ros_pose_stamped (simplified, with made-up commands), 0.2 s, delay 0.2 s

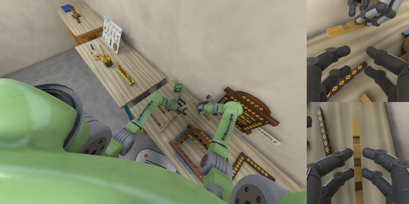R 559 -165 103, 34 44 -83, 80 -61 0, 13, tips 18 -14 147, 18 15 147, -18 12 145, -18 -12 146. L 516 -54 106, 35 -74 -58, -91 -42 0, 23, tips 18 20 147, 18 -19 146, -18 -19 147, -18 19 147. Base. Camera 95 23 835, 46 17 -87, 35 -94 0
right_pose: {position: {x: 0.5593, y: -0.1650, z: 0.1033}, orientation: {x: -0.857, y: -0.425, z: -0.261, w: 0.128}}
right_gripper: {position: 0.0131}
right_thumb: {thumb_x: 0.0184, thumb_y: -0.0145, thumb_z: 0.1468}
right_index: {index_x: 0.0184, index_y: 0.0146, index_z: 0.1467}
right_middle: {middle_x: -0.0184, middle_y: 0.0116, middle_z: 0.1453}
right_ring: {ring_x: -0.0184, ring_y: -0.0121, ring_z: 0.1455}
left_pose: {position: {x: 0.5163, y: -0.0541, z: 0.1060}, orientation: {x: 0.749, y: -0.476, z: 0.388, w: 0.248}}
left_gripper: {position: 0.0230}
left_thumb: {thumb_x: 0.0184, thumb_y: 0.0196, thumb_z: 0.1468}
left_index: {index_x: 0.0184, index_y: -0.0194, index_z: 0.1465}
left_middle: {middle_x: -0.0184, middle_y: -0.0190, middle_z: 0.1468}
left_ring: {ring_x: -0.0184, ring_y: 0.0189, ring_z: 0.1466}
base: {forward: 0.0000, left: 0.0000, turn_left: 0.000}

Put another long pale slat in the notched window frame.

right_pose: {position: {x: 0.5607, y: -0.1655, z: 0.1023}, orientation: {x: -0.857, y: -0.425, z: -0.261, w: 0.129}}
right_gripper: {position: 0.0128}
right_thumb: {thumb_x: 0.0184, thumb_y: -0.0143, thumb_z: 0.1468}
right_index: {index_x: 0.0184, index_y: 0.0145, index_z: 0.1467}
right_middle: {middle_x: -0.0184, middle_y: -0.0034, middle_z: 0.1388}
right_ring: {ring_x: -0.0184, ring_y: 0.0033, ring_z: 0.1389}
left_pose: {position: {x: 0.5175, y: -0.0550, z: 0.1052}, orientation: {x: 0.750, y: -0.476, z: 0.388, w: 0.248}}
left_gripper: {position: 0.0229}
left_thumb: {thumb_x: 0.0184, thumb_y: 0.0195, thumb_z: 0.1468}
left_index: {index_x: 0.0184, index_y: -0.0186, index_z: 0.1464}
left_middle: {middle_x: -0.0184, middle_y: -0.0189, middle_z: 0.1469}
left_ring: {ring_x: -0.0184, ring_y: 0.0187, ring_z: 0.1462}
base: {forward: -0.0399, left: 0.0076, turn_left: 0.002}
